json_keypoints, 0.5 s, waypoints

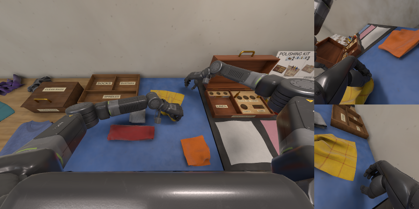R 600 -232 88, 2 2 -100, 62 79 3, 27, tips 15 26 124, 21 68 126, 4 68 125, -13 68 121, -27 70 109. L 368 -123 40, 0 -20 -98, 0 98 -20, 0, tips 13 -43 124, 22 -48 125, 4 -51 126, -13 -47 122, -28 -49 109. Base. Head 0 54. Camera 68 -2 624, 58 0 -82, 0 -100 0
{"right": {"points": [597.1, -235.2, 207.5, 585.0, -250.9, 86.8, 614.1, -213.8, 88.3], "thumb": [15.2, 25.7, 124.1], "index": [21.0, 67.7, 125.6], "middle": [4.1, 67.9, 125.2], "ring": [-12.7, 68.3, 121.3], "little": [-27.4, 70.3, 109.3]}, "left": {"points": [368.2, -98.2, 157.9, 367.8, -112.9, 38.4, 367.7, -132.5, 42.5], "thumb": [13.3, -43.0, 124.2], "index": [22.1, -48.5, 124.9], "middle": [4.4, -51.5, 125.6], "ring": [-12.7, -47.0, 121.7], "little": [-27.5, -49.4, 109.5]}, "base": [0.0, 0.0, 0.000], "head": [0.000, 0.951]}

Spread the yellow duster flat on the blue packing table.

{"right": {"points": [590.7, -201.6, 183.0, 580.1, -220.9, 62.7, 603.5, -179.3, 63.4], "thumb": [15.2, 24.8, 124.4], "index": [21.1, 68.5, 125.5], "middle": [4.1, 68.3, 125.4], "little": [-27.7, 69.6, 109.1]}, "left": {"points": [368.2, -98.3, 158.0, 367.8, -113.0, 38.5, 367.7, -132.6, 42.6], "thumb": [17.0, -63.9, 115.2], "index": [19.8, -37.5, 119.9], "middle": [4.1, -45.3, 123.0], "ring": [-12.6, -47.2, 121.7], "little": [-27.5, -49.3, 109.5]}, "base": [0.1, 0.0, 0.000]}
